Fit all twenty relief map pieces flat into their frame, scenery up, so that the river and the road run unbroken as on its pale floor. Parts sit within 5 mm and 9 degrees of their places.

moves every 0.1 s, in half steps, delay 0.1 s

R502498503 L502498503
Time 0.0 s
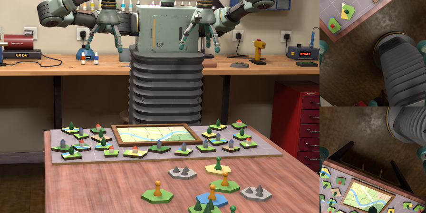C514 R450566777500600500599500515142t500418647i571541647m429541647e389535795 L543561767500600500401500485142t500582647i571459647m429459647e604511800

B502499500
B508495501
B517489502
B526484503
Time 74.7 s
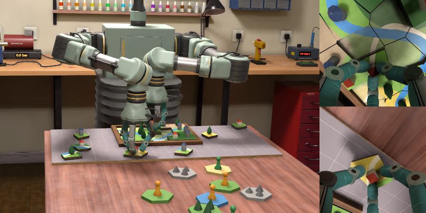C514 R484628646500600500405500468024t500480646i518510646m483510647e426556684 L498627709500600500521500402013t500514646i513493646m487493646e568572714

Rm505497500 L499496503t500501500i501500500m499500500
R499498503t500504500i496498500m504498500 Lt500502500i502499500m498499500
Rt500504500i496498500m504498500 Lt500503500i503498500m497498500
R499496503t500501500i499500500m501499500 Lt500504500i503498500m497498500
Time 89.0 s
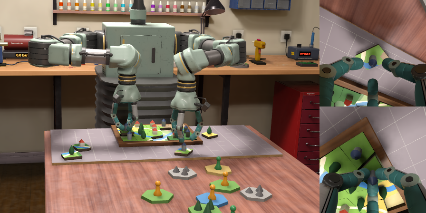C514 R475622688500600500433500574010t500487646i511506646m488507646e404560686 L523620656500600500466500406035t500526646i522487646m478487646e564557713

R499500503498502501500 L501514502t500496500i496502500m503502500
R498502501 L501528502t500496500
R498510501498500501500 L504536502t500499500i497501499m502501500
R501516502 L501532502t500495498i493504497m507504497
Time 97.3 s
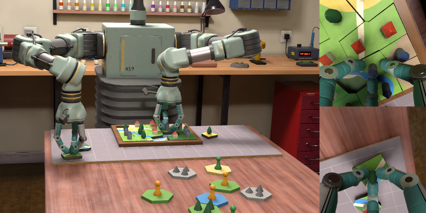C514 R436624638500600500419500559011t500485646i511506646m488507646e390558691 L510625710499600503482497598032t500525646i520488646m479488646e578550720

R531428523 L507456503500498500500
R555430539500506500500i491495495m507496496 L517454501500492500500
R576444554500506500500 L532460499500486500500
R599466568500508500500 L546474498499482498500
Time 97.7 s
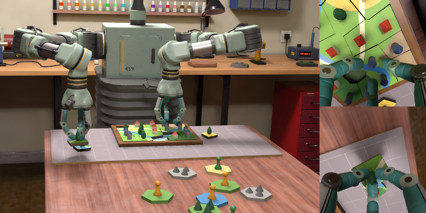C514 R445614644500600500421500561011t500486646i511506646m488507645e392552691 L513618709499600502478497597034t500525647i522487646m478487646e580546722

R612482578500510500500 L556486498499478498500
R621492585500512500500 L560494498499476498500
R623496588500512500500 L563496496499476498500
R623496588500510500500 L562498497499476498500
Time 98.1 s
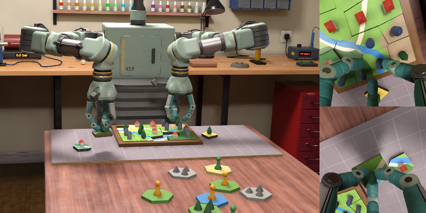C514 R465613658500600500425500566011t500486646i511506646m488507645e400551689 L523617708499600502465498594034t500525647i522487646m478487646e588545728

R623496588502510499500 L562498497499476498500
R623498588502510499500 L562498497499476498500
R622498587502512499500 L561498495499476498500
R617498583500510500500 L561498495499476498500
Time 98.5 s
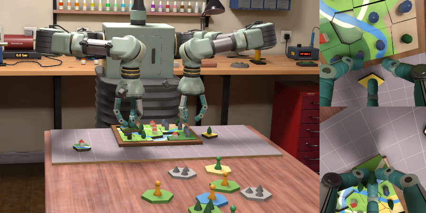C514 R486613672500600500429500570011t500486646i511506646m488507645e415552685 L533617707500600501452499588035t500525647i522487646m478487646e595545735

R610500578500510500500 L561498495497474499500
R592508565500508500500 L562500497497474499500
R573522553502508499500 L559502496499476498500
R548540536 L550508497499478498500
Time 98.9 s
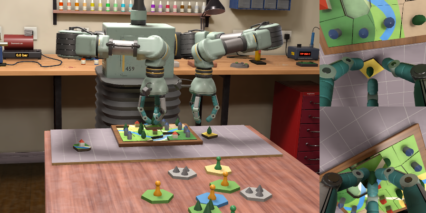C514 R502615682499600501433499574011t500486646i511506646m488507645e430553684 L544618706500600500440500580035t500525647i522487646m478487646e602546742

R528554523 L538512497500484500500
R512544511i492494495 L523512500500490500500
R501524506499500498500
hold
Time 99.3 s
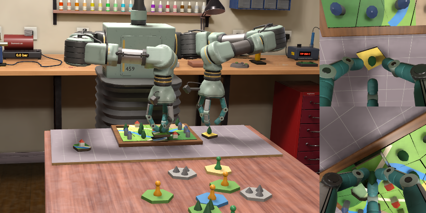C514 R504622684500600501433500574011t500486646i511506646m488507645e434559684 L548620706500600500435499576034t500525647i522487646m478487646e605548745

hold
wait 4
R496498500 L496496500
L494496501
Rm506496497
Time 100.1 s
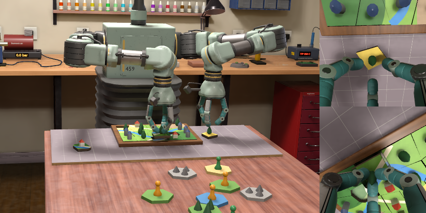C514 R504622684500600500433500574011t500486646i511506646m488507645e434559684 L548620706500600500435500576034t500525647i522487646m478487646e605548745

hold
hold
R497498502499502503500 L498514501499498498500t500496500i497502500m503502500
R497500502 L499528498t500497499i498502499m503502499
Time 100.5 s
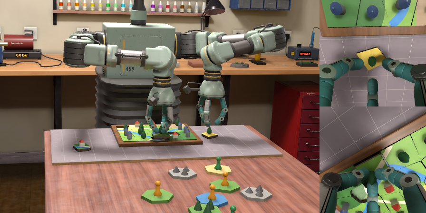C514 R504622684500600500433500574011t500486646i511506646m488507646e434559684 L548620706500600500435500576033t500525647i521488646m478487647e605548745

R497508502 L499536498t500493497i493504497m508505497
R497514502498500501500 L499532498t500499500i499500500m501501500
R496518500 L498524501t500496499i496502499m504502499
R496516500 L498516501t500501502i501499502m499499502
